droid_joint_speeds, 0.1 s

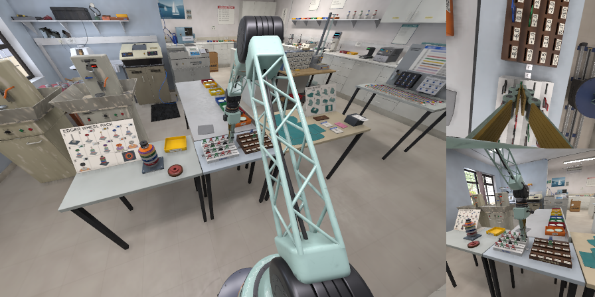R joints 12 52 83 0 44 79, 913 -182 94, 0 0 -100, -100 0 0, 2. Torso joints 148. Camera 60 182 786, 72 -25 -65, -33 -94 0

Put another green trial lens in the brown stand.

[0.00, -0.06, -0.02, 0.00, 0.08, 0.00, 1.00, 0.000]
